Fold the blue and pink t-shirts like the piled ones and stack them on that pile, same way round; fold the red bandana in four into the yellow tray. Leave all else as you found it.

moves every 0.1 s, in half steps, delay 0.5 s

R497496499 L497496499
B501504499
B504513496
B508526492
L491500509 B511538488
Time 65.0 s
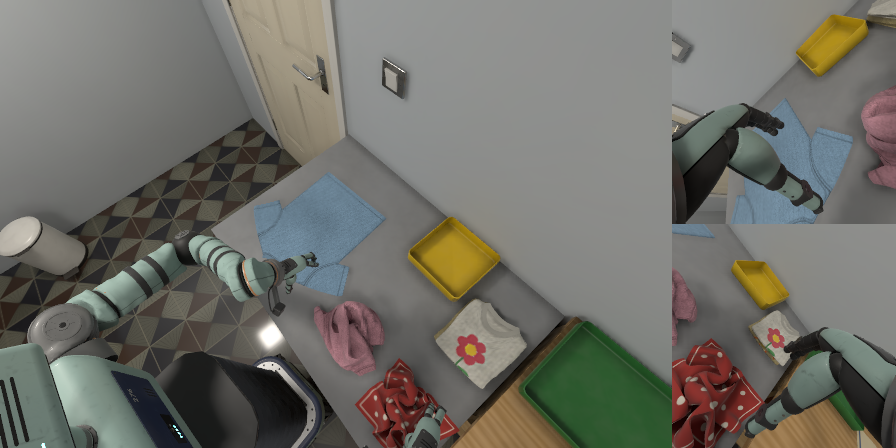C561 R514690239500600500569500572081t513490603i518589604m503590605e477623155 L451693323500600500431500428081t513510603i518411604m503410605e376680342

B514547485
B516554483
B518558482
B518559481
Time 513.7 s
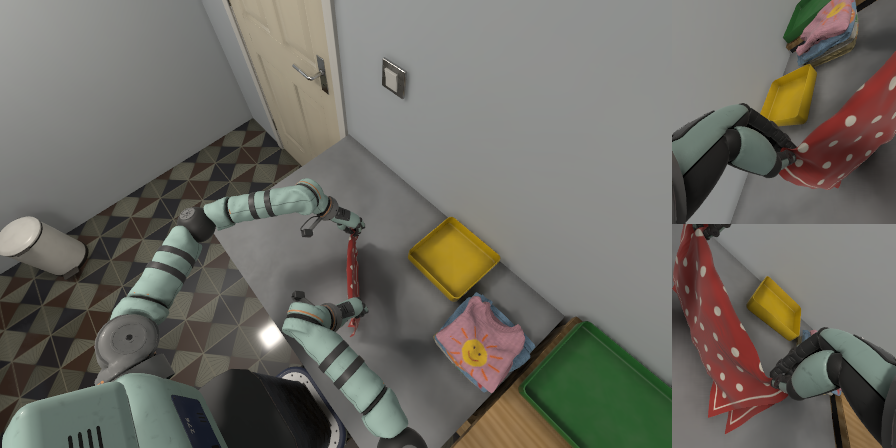C561 R481704301505600502592494540000t511537603i517543605m502543604e502666231 L482704358506600500401506511000t511462602i517454605m503455604e384665351

R470508496500498500500 L469508497
R471508498500496500500e489494513 L471508498
R473508497e490484515 L474508498
R476510497500498500500e489490513 L476510497
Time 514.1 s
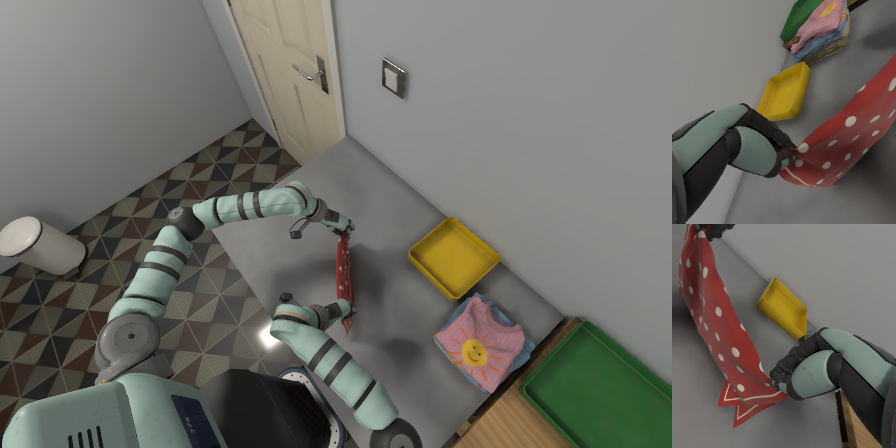C561 R474706301505600502591494541000t511537603i517543605m502543604e500666234 L476706358506600500401506511000t511462602i517454605m503455604e378665352

R476510497500498500500 L477510496498498501500
R477510496500496500500 L478510498
R480510497 L478510498
R482510496500498500500 L480510497
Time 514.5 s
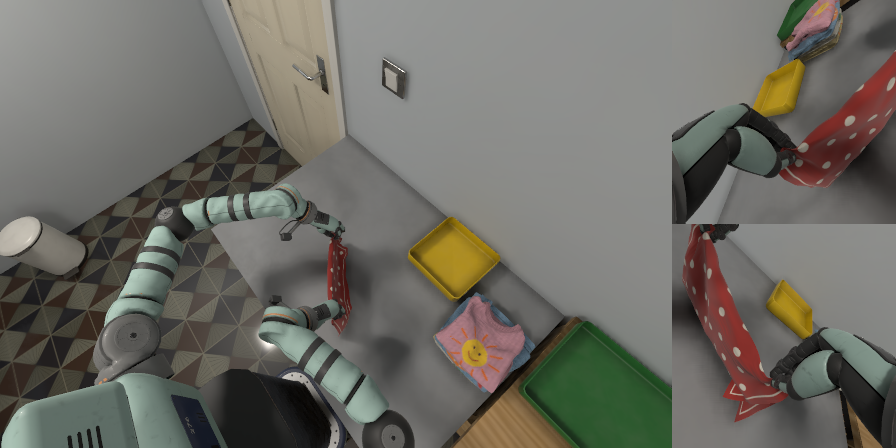C561 R467708302505600503590494543000t511537603i517543605m502543604e497666237 L469708358506600500401506511000t511462602i517454605m503455604e371665352

R483510498500498500500 L483508498
R485508497 L485508497
R487506498501498502500 L489506497
R494502497 L494502497
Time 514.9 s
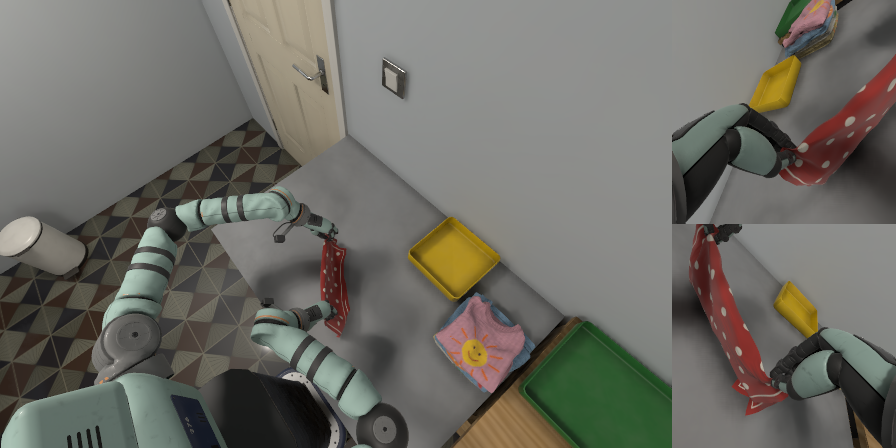C561 R462712302505600502589494546000t511537603i517543605m502543604e494666240 L463711359505600499401505510000t511462602i517454605m503455604e366665352

hold
hold
hold
hold
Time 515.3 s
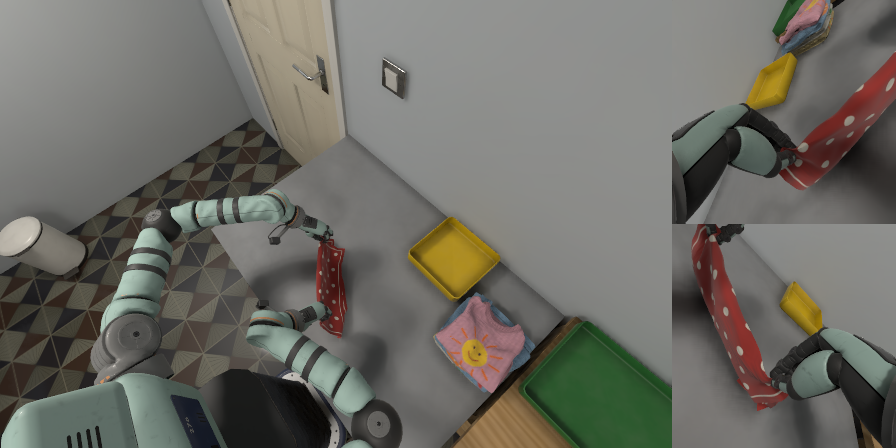C561 R459714302505600502588494547000t511537603i517543605m502543604e492667241 L460714359505600499401505510000t511462602i517454605m503455604e363665351

R496492497 L498490497
R494486497500498500500 L496484497502498499500
R494480497 L495482498
R496480497500498500500e500478504 L494480497
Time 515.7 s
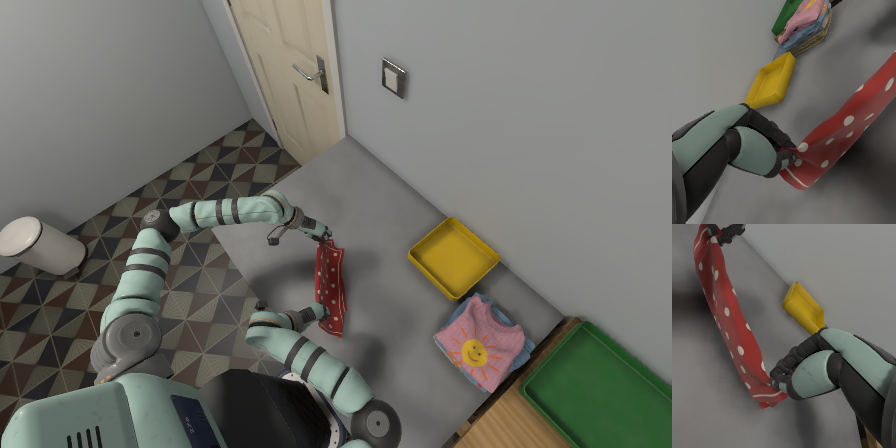C561 R458715302504600503588495547000t511537603i517543605m502543604e492668241 L459714359505600499401505510000t511462602i517454605m503455604e362665351

R496478497500496500500e501472506 L495478496
R495476496e501472506 L496478497
R495476496500496500500 L496476497
R496474497 L498472497
R498474497500498500500 L498472497
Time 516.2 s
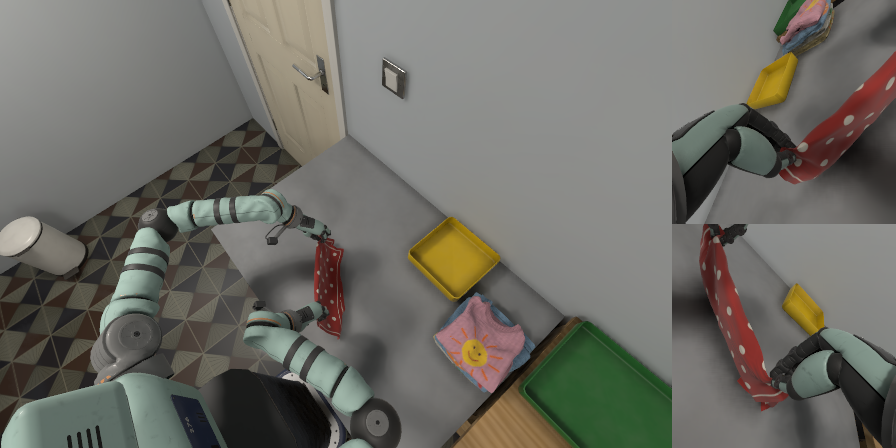C561 R457713302504600503588495548000t511537603i517543605m502543604e492666241 L459712359506600500401506509000t511462602i517454605m503455604e361664351

R498470497500498500500e503468501 L498470497
R501466497e502454503 L500466496
R501464497e501458502 L501462497
R503464496e502472499 L503464498
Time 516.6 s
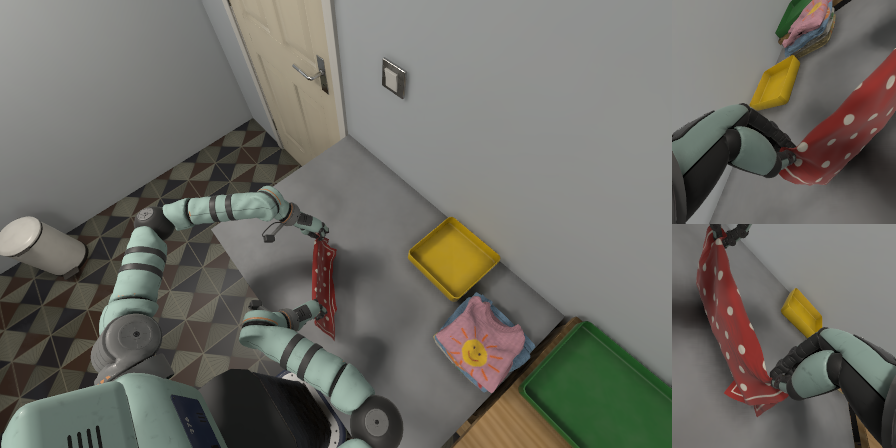C561 R456708302504600503586495551000t511537603i517543605m502543604e492659242 L458707359506600500401506509000t511462602i517454605m503455604e360661352

R503466498 L503466498
R505478497 L505478497
R510492497 L509492495501500502500
R514508497500502500500 L514508497
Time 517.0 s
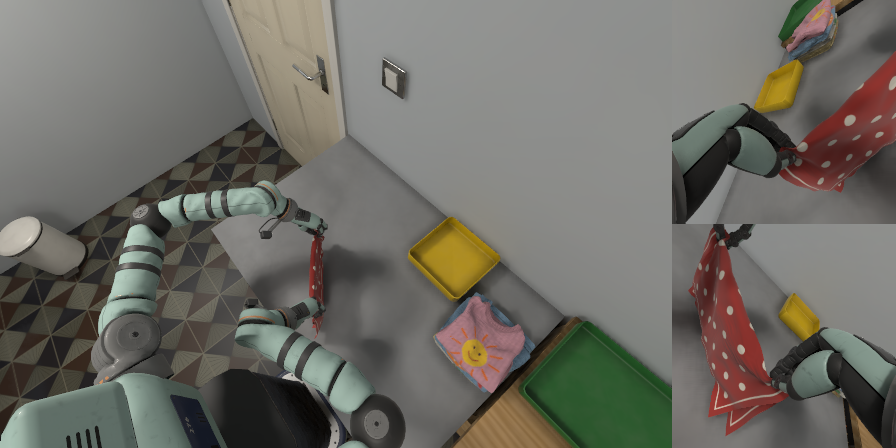C561 R456702302504600503586495552000t511537603i517543605m502543604e493650243 L458701359506600500401506509000t511462602i517454605m503455604e360658352

R521520497498504501500 L521518497499500503500
R523522496499506503500 L523522496
R525520495 L525520495501500502500
R526516497500504500500 L526514497
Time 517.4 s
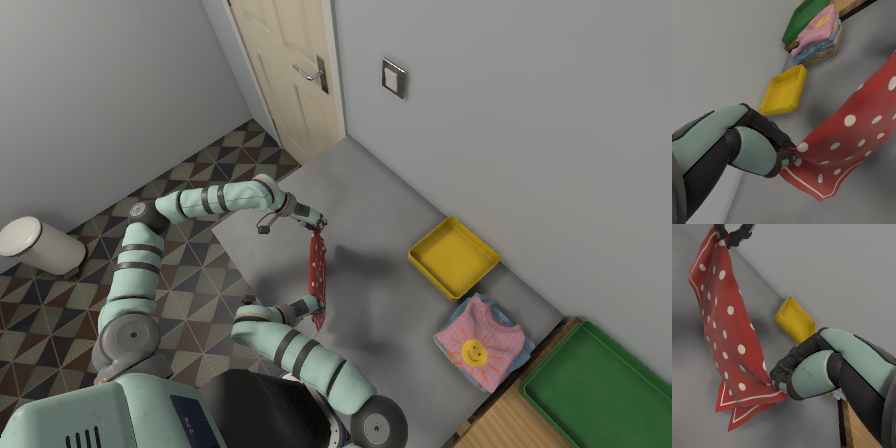C561 R457696302504600503586495552000t511537603i517543605m502543604e493647242 L459696359506600500401506509000t511462602i517454605m503455604e361656352

R528512496500504500500 L528512496
R528510496498504501500 L528510496501500502500
R528508496499504503500 L528508496
R528508496501504502500e511522487 L528508496
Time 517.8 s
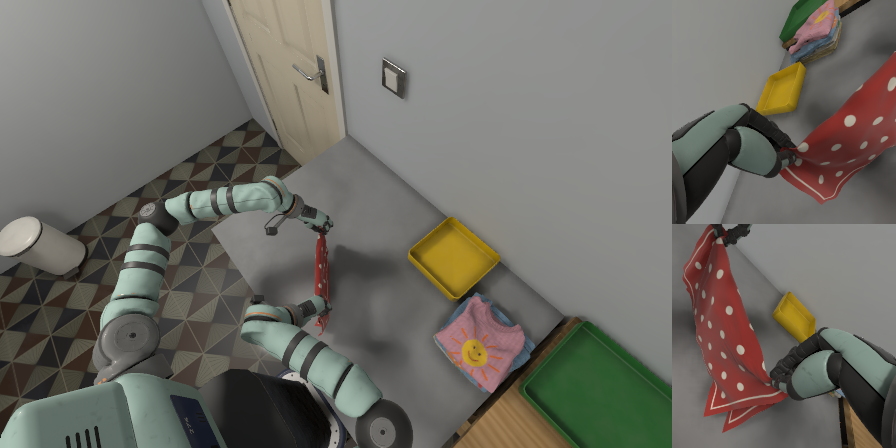C561 R461700302503600502587496549000t511537603i517543605m502543604e496650240 L463700359504600499401504509000t511462602i517454605m503455604e366659353

R528510496500504500500m502493496e511524487 L528508496
R526510497500504500500 L526508497501500502500
R523510496500504500500 L523508496
R523510496500504500500t505523488 L520510496
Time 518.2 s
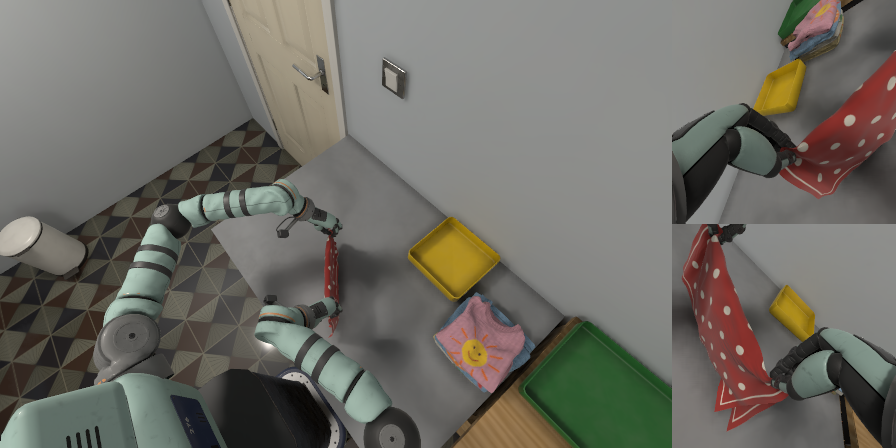C561 R468704301502600501589497546000t511537603i517543605m502543604e499654237 L469704358502600499400502509000t511462602i517454605m503455604e374663352

R520510496500504500500 L520510496
R519510497500504500500e505522488 L521510497500498500500
R519510497501504502500e503528489 L519510497
R517508497e503524489 L517508497
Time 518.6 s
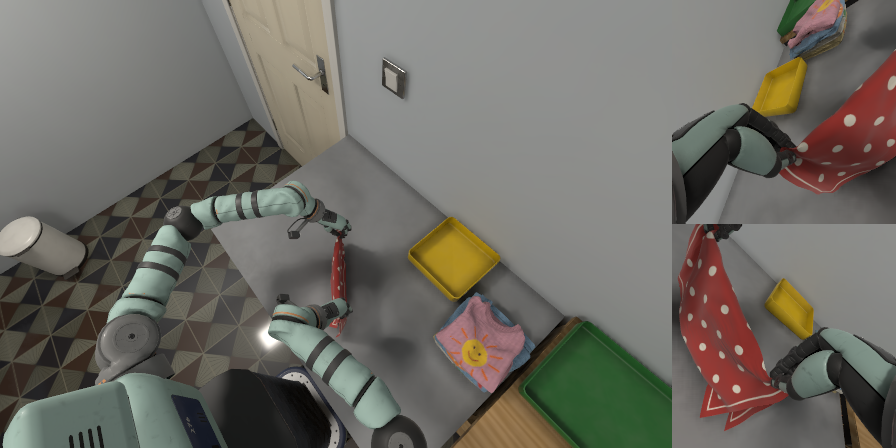C561 R474707301502600501590498544000t511537603i517543605m503543604e501658234 L476707358501600500400501510000t511462602i517454605m503455604e380665352

R517508497500502500500 L517508497503498501500
R514508497498504501500 L514506497
R513508495 L511508496
R511506496500502500500 L511506496
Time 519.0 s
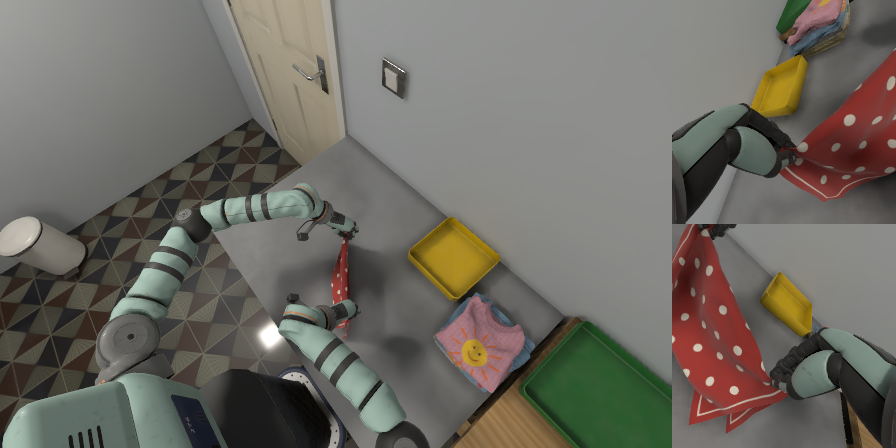C561 R478710301501600501591498541000t511537603i517543605m503544604e502661232 L480709358501600499400501509000t511462602i517454605m503455604e384667351

R510506497 L511504496
hold
R503498496 L501498497
hold
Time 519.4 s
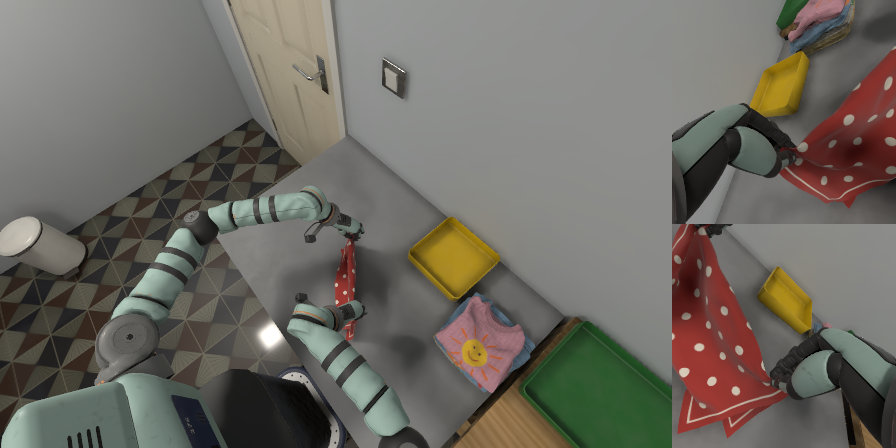C561 R482712301500600500592500539000t511537603i517543605m503544604e503664230 L484712358501600500400501508000t511462602i517454605m503455604e389668350

hold
hold
hold
hold
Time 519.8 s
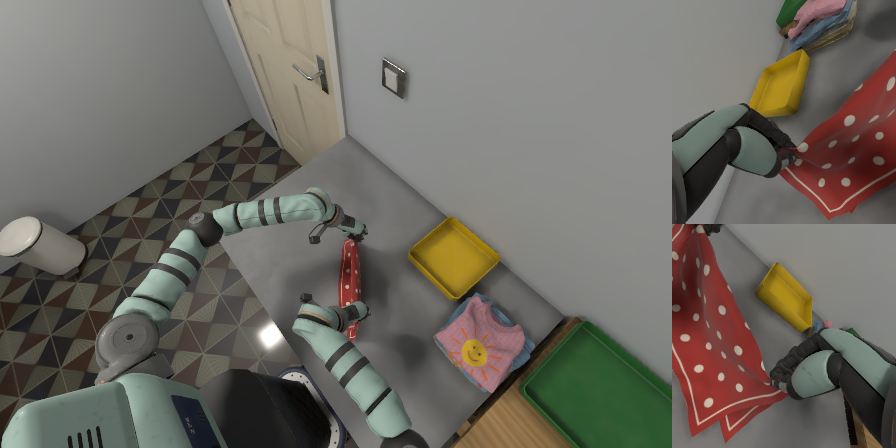C561 R484714301500600500592500538000t511537603i517543605m504544604e503665229 L486714358500600500400500508000t511462602i517454605m503455604e390669349

R505502497500502500500 L505502497
R510508497 L510508497
R514514497500504500500 L514512497
R517516497 L517514497
R519518497502504499500 L519516497
R520520496 L520518496500500500500
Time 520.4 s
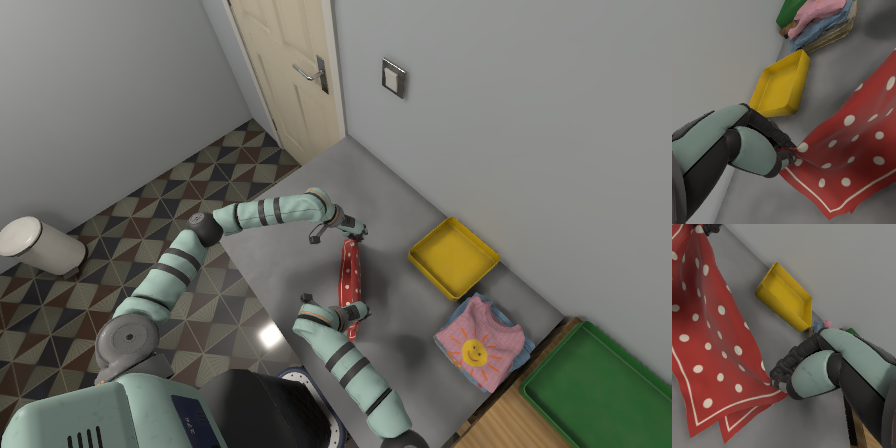C561 R484714301500600500592500538000t511537603i517543605m504544604e504666229 L486714358501600500400501508000t511462602i517454605m503455604e391669349

R521522497500504500500 L520522496
R521524497500504500500 L521524497
R520526496500504500500 L521526497
R520526496500504500500 L520526496500498500500
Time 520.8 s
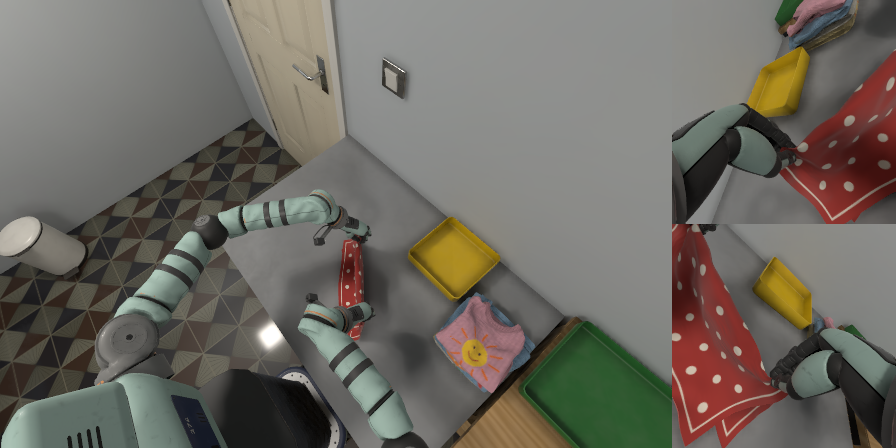C561 R487717301500600500593500536000t511537603i517543605m504544604e504667228 L489717358500600500400500508000t511462602i517454605m503455604e394671348

R519526497 L519526497
R517526497502504499500 L519526497
R517526497 L517526497503498501500
R517526497500504500500 L514524497
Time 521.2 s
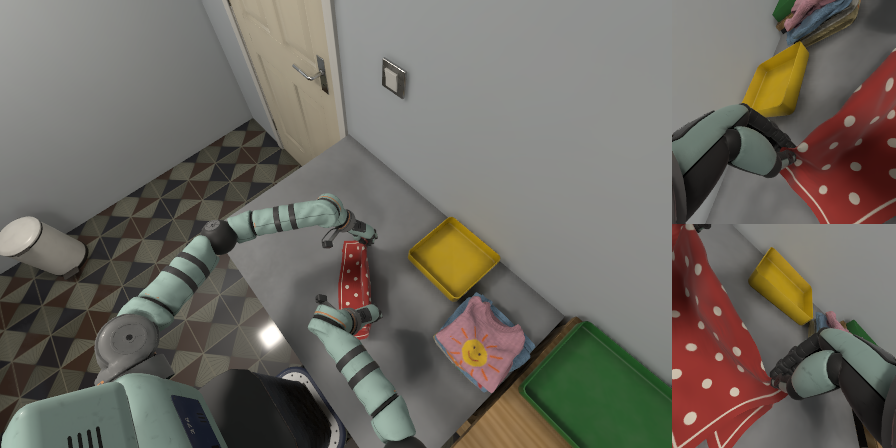C561 R492723301500600500594500534000t511537603i517543605m504544604e504671226 L493723358500600500400500508000t511462602i517454605m503455604e399674345

R512522498 L511522496
R510520497 L510518497
R509518495500502500500 L508516498
R507514496 L506512494
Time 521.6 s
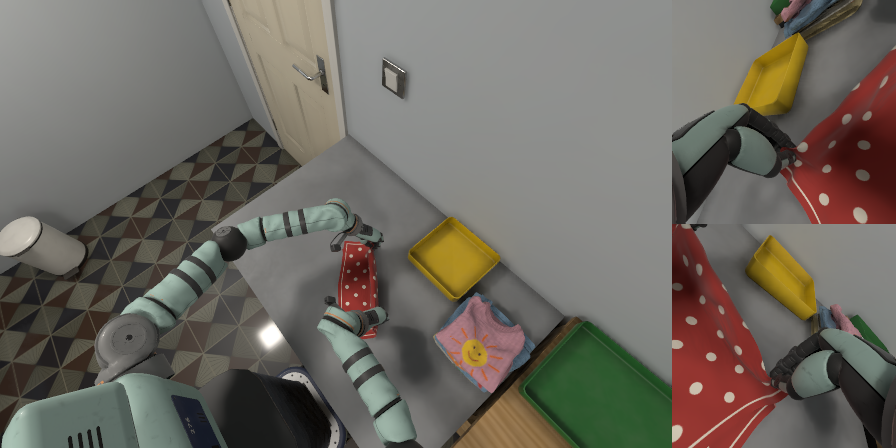C561 R497730301501600500595499531000t511537603i517543605m504544604e504675225 L499730358500600499400500507000t511462602i517454605m503455604e407677340

R503506498502502499500 L503506496
hold
hold
hold
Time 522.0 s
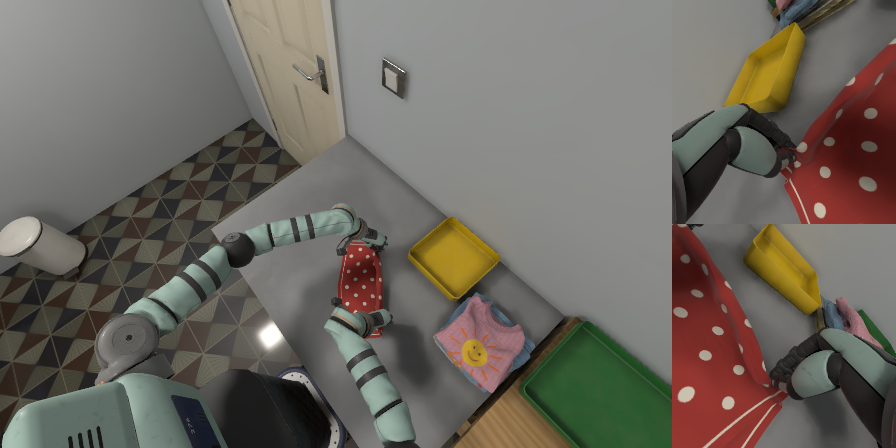C561 R500735301500600500596500529000t511537603i517543605m504544604e503677224 L501735358500600500400500506000t511462602i517454605m503455604e410679338

hold
R502498499500502500500
R503498501500504500500t504516492i499489494m500496497
R503496501t502504498i500497498m500500499
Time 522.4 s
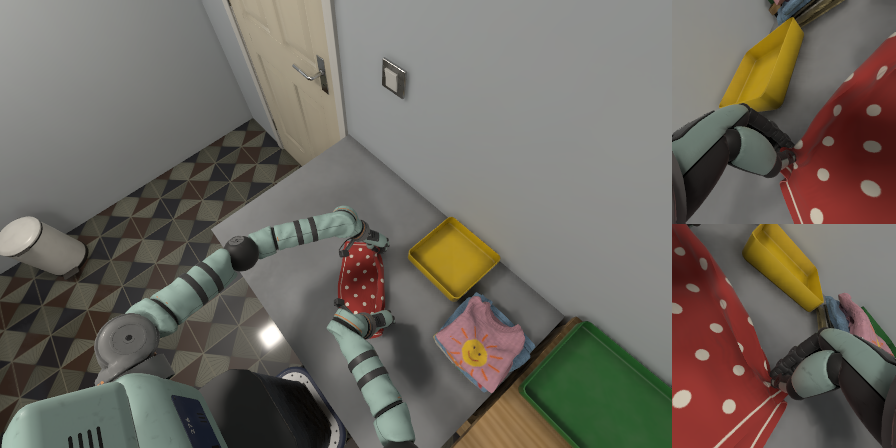C561 R501738301501600500596499528000t511537603i517543605m504544604e502678224 L502738358500600500400500506000t511462602i517454605m503455604e412680336

R502496499500504500500t502490502i501508501m500508501
R503496498500504500500t502492502i502504501m500505501
R504496500500504500500t502486502i501510501m501509501
R506496499502506499500t501495501i500503500m500503501
R505496497502506499500t500493500i500507500m500506500
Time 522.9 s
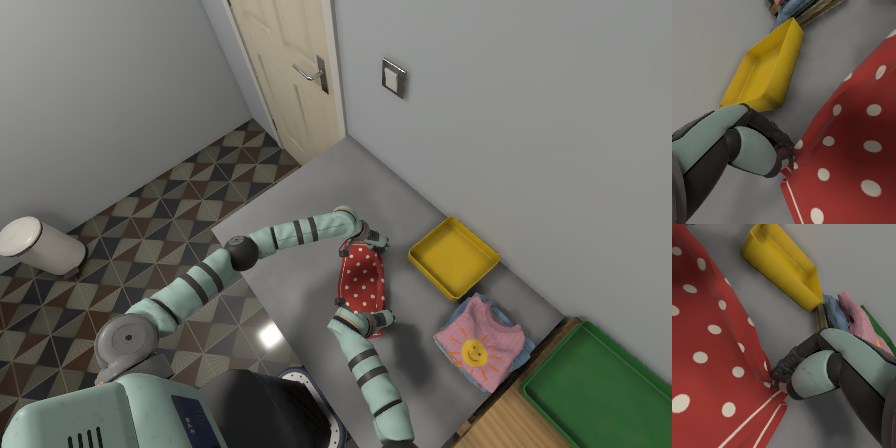C561 R501738301500600500596500527000t511537603i516544605m503544604e502678225 L502738358500600500400500506000t511462602i517454605m503455604e412680336

R505498497499504498500t500499500i500501500m500501500
R506498499499504498500t500494500i500506500m500506500
R506496499502506499500t500499500i500501500m500501500
R506496499502506499500t500494500i500506500m500506500
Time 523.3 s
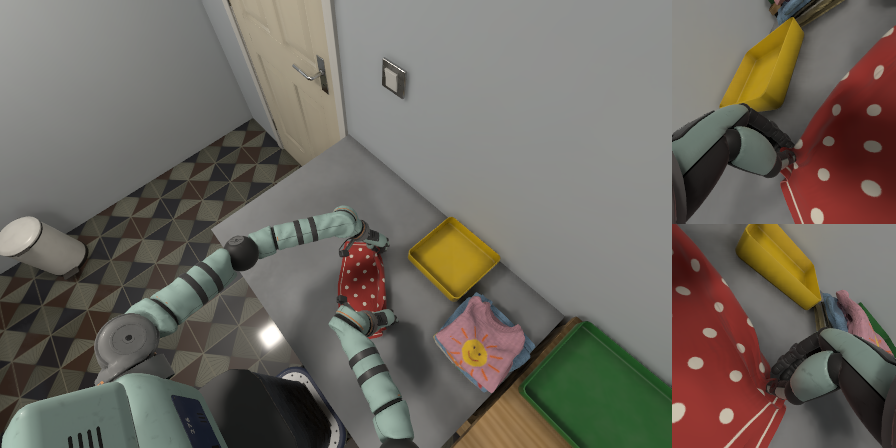C561 R503738301500600501597499523014t513526605i518553606m504553605e502678225 L502738358500600500400500506000t511462602i517454605m503455604e412680336

R507496496500504500500t500494500i500506500m500506500
R507496496500504500500
R507496496500506500500
R505496497499508498500
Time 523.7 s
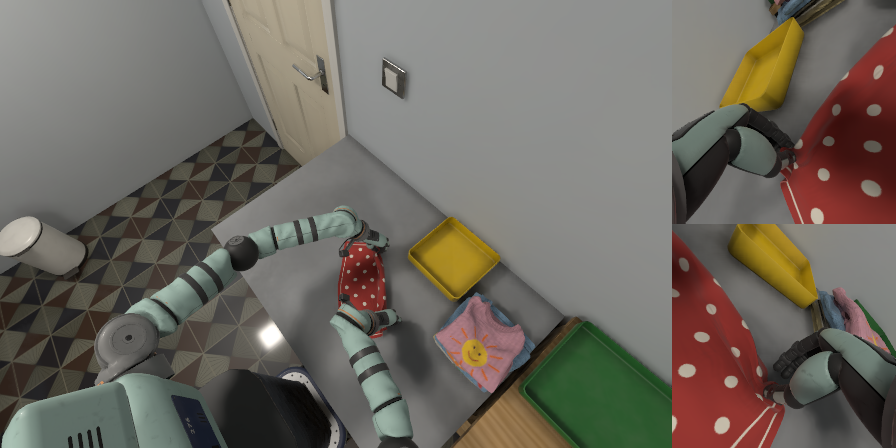C561 R504738301501600500598499520021t513522605i518556606m503556606e501678226 L502738358500600500400500506000t511462602i517454605m503455604e412680336

R505496497501508497500
R505498497502508499500
R506498494500510500500
R506496494500510500500
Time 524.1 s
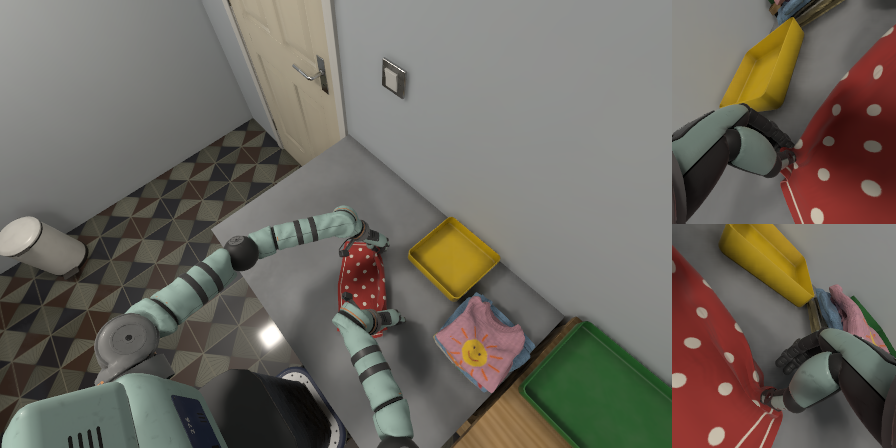C561 R506738301501600501599499516033t513517605i518562606m503562606e501678226 L502738358500600500400500506000t511462602i517454605m503455604e412680336

R504496495500510500500
R503496496
hold
hold
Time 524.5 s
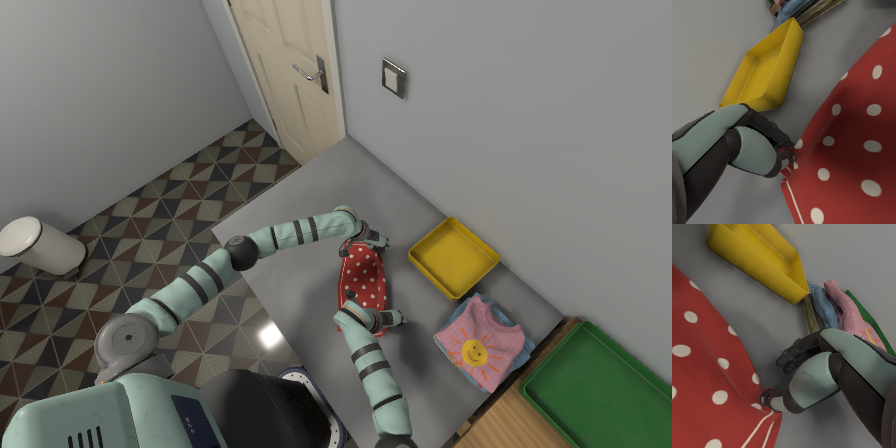C561 R507738301502600501600498509034t513516605i518563606m503563606e500678227 L502738358500600500400500506000t511462602i517454605m503455604e412680336

R498488497t500501500i500499500m500499500
R498480497t500502500i500498500m500498500
R496482497
R494486497t500502500
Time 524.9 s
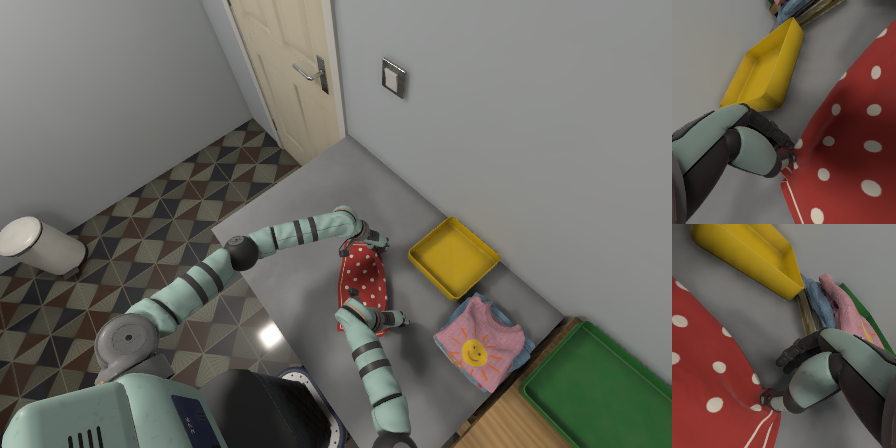C561 R508737301502600500600498504034t513516605i518563606m503563606e500679228 L502738358500600500400500506000t511462602i517454605m503455604e412680336

R488490495500502500500t500501500
R484496495502504499500i500499500m500499500
R484500495501504497500
R488502495501504497500
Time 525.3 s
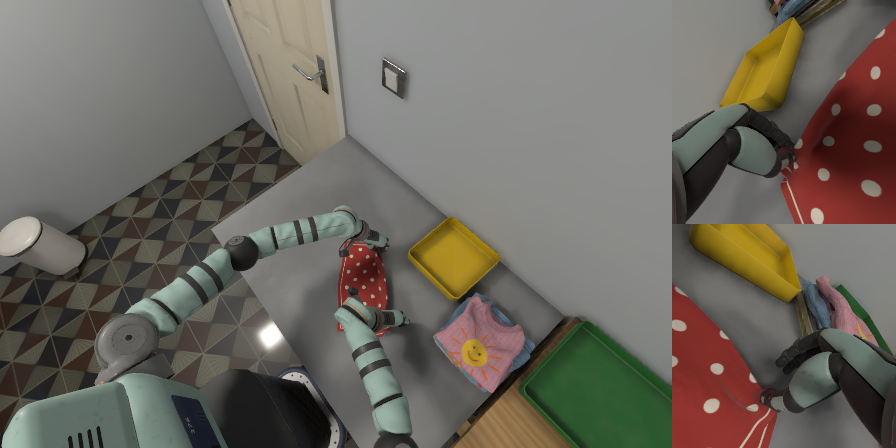C561 R508735301502600500600498504032t513517605i518562606m503562606e500678227 L502738358500600500400500506000t511462602i517454605m503455604e412680336

R494504497
R496506497
R498510497
R498514497
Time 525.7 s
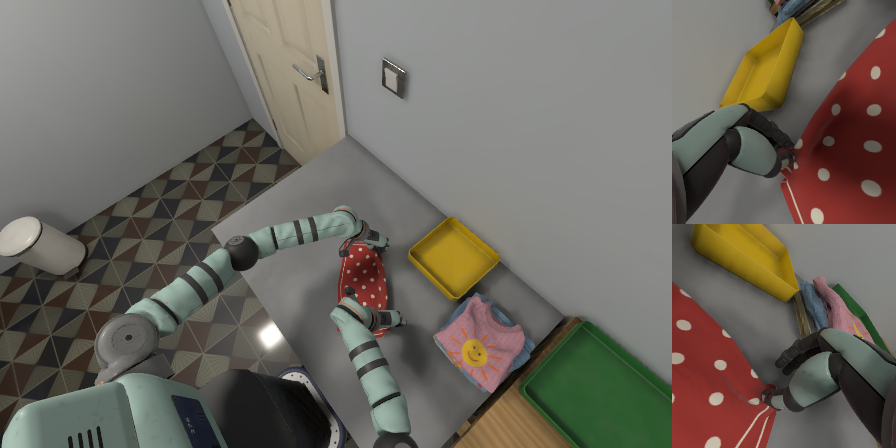C561 R505734300503600501600497502030t513518605i518560606m503561606e500678228 L502738358500600500400500506000t511462602i517454605m503455604e412680336

R499514498
R501512497
R501508497
hold
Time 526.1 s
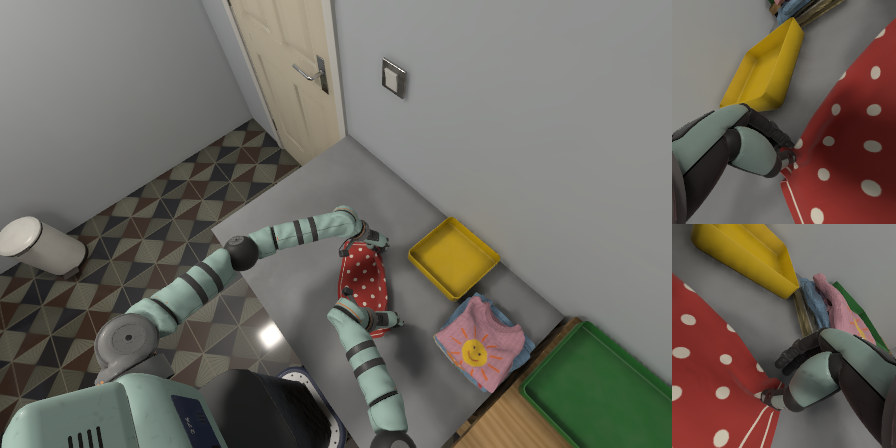C561 R504736300504600501600496501029t513518605i518560606m503560606e499679228 L502738358500600500400500506000t511462602i517454605m503455604e412680336

hold
hold
R498500497t500501500i500498500m500499500
Rt500503500i500496500m500497500
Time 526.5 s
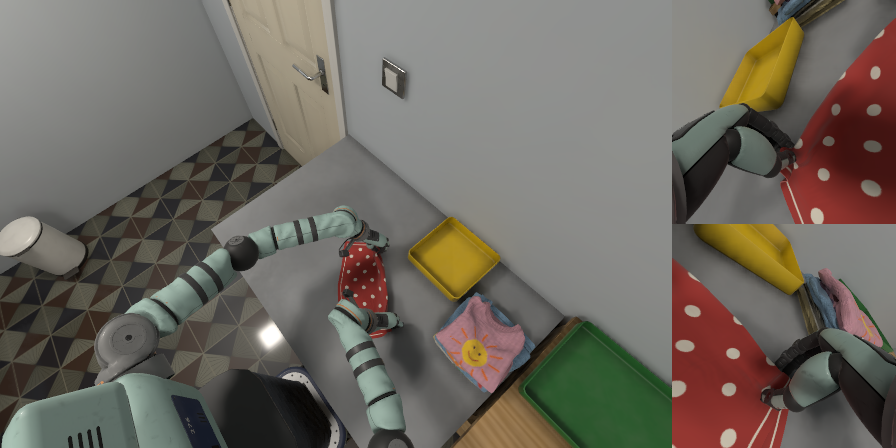C561 R504740300504600501600496501029t513518605i518560606m503560606e498681228 L502738358500600500400500506000t511462602i517454605m503455604e412680336

Rt500505499i500496499m500498499
Rt500502500i500497500m500498500
Rt500503499i500497499
Rt501509498i500494498m500497499
R498500497t500504500i500497500m500496500
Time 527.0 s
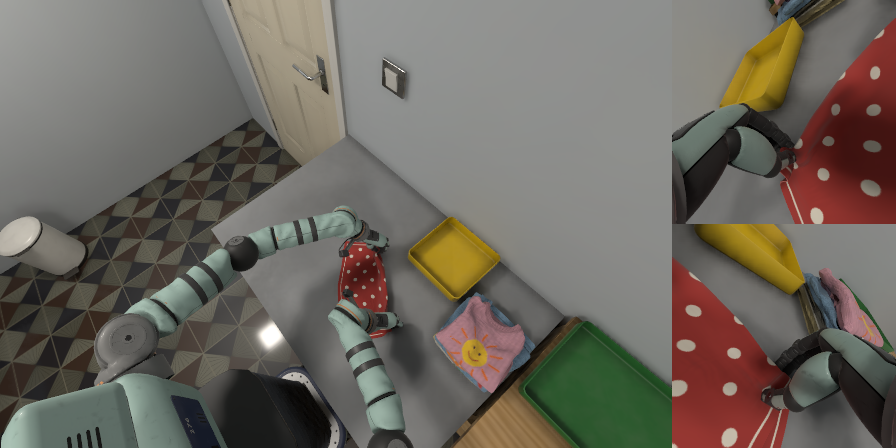C561 R504740300503600501600497501027t513519605i518559606m503560606e498681228 L502738358500600500400500506000t511462602i517454605m503455604e412680336

Rt501507498i500496499m500497499
Rt501515495i499490497m500494498
R498498497498502501500t503523490i499484494m500491497
Rt502519492e498492505
R499496498500500500500t502516493i500489496m500494498
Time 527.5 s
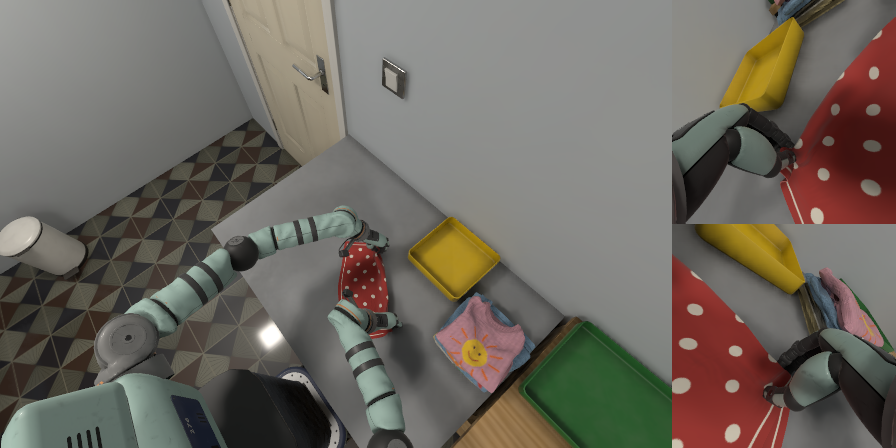C561 R504740300503600501600497501016t513526603i518552604m503556605e498681228 L502738358500600500400500506000t511462602i517454605m503455604e412680336

Rt502516493i500488495m501494498
R498496497t502517492i500487494m501493497
Rt502517492i499486494
Rt502518491m500493497
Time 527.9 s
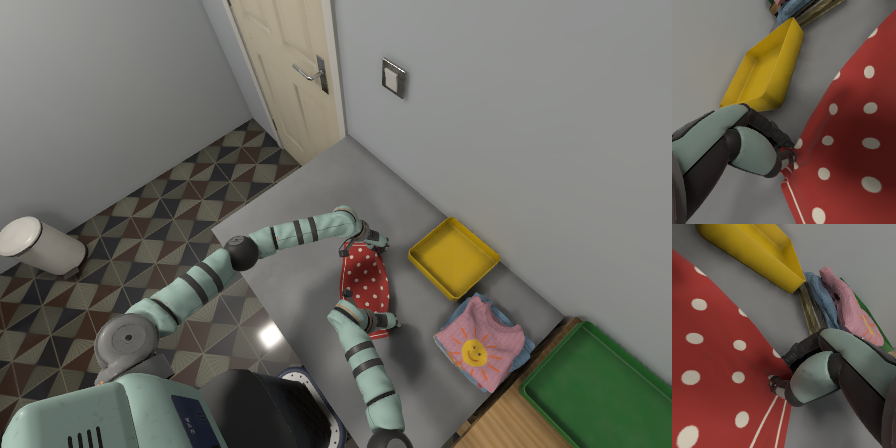C561 R504740300503600500600497500001t514535601i517546603m503551603e497681229 L502738358500600500400500506000t511462602i517454605m503455604e412680336

Ri499485494
hold
Rm500493497
Rt503519491i501484493
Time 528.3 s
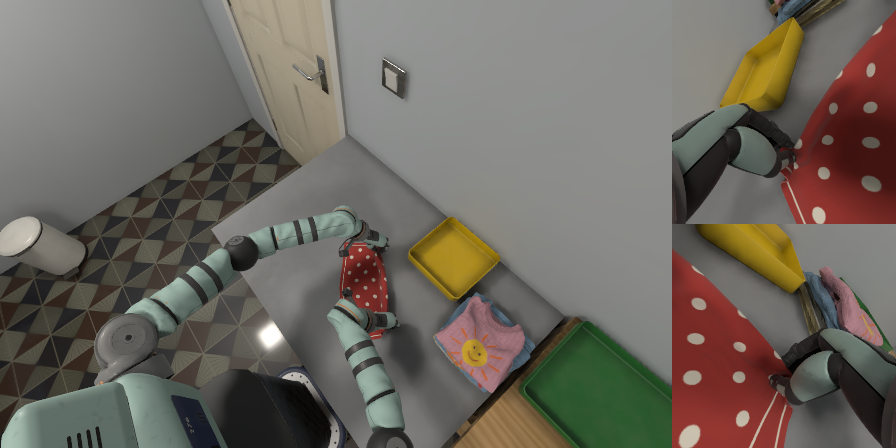C561 R503740300503600500600497500000t514536601i518546604m504549604e498680229 L502738358500600500400500506000t511462602i517454605m503455604e412680336

L498494497
R495488498501498502500 L498486497
R493478499501496502500t502520490m501492497 L495476496
R492472498500496500500 L495470496
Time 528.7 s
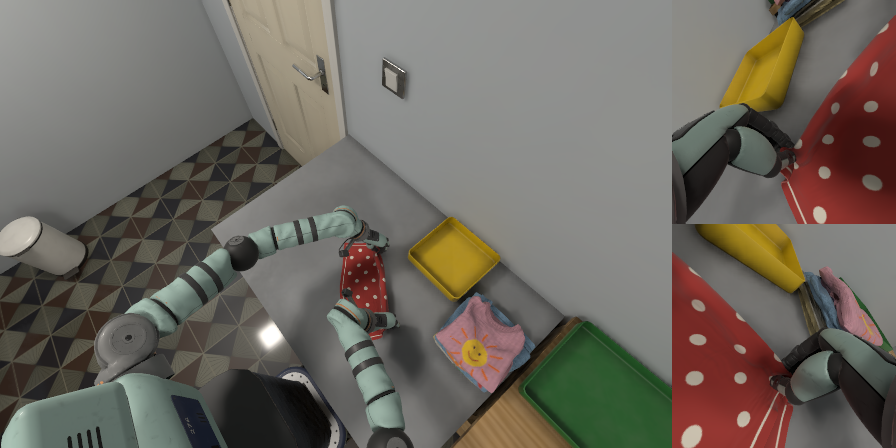C561 R503740300503600500600497500000t513536602i516546604m503548604e498680229 L502738358500600500400500506000t511462602i517454605m503455604e412680336

R489470497500496500500i499484492 L494468497
R487466498500494500500 L492466498
R486464499500494500500 L491464496
R484462500500494500500t502521490i497485493 L489462497499500498500
R482460501500492500500 L486462496
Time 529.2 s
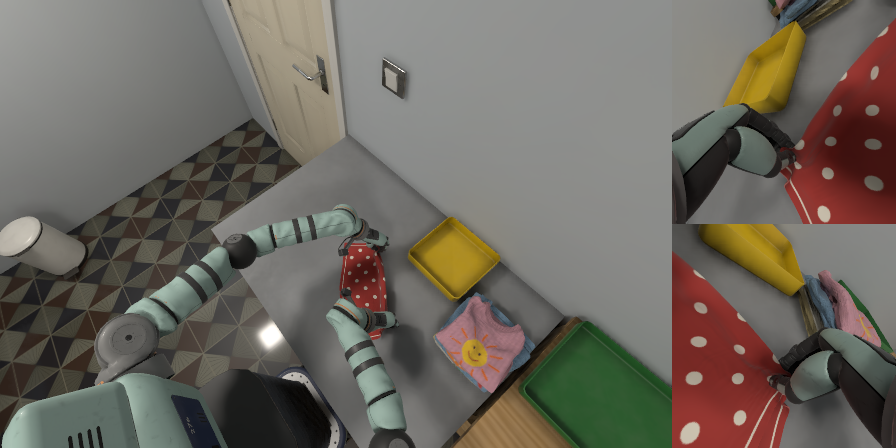C561 R503737300503600500600497502000t514536602i517546604m503547604e498679229 L502735358500600500400500506000t511462602i517454605m503455604e411679337

R481458499500492500500 L482460496
R477456496500490500500i497484492m500491496 L477458496
R474456498500490500500t502521489 L475458496500502500500e474478519
R471456498500490500500 L471458498
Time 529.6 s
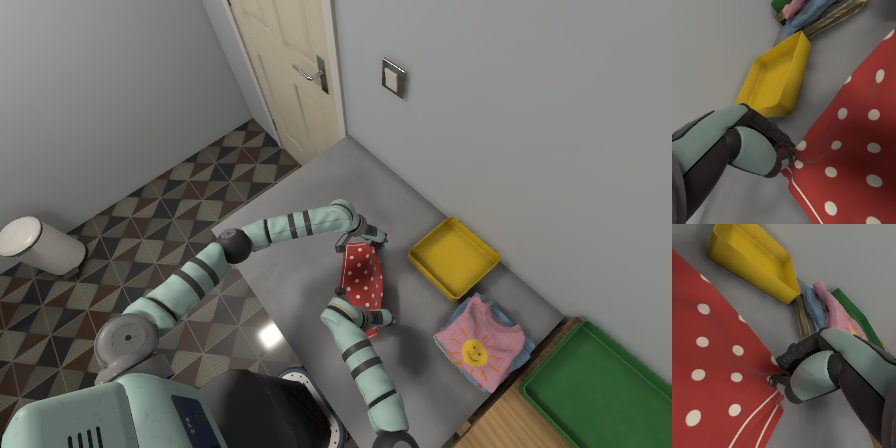C561 R500730300503600500600497506000t514536602i520544604m504547605e500676229 L501728357500600501400500506000t511462602i517454605m503455604e408676340

R471456498500490500500 L470458499499502498500
R470456496499488498500 L467458498
R469458497499488498500 L467462498
R467460498500490500500 L467464498
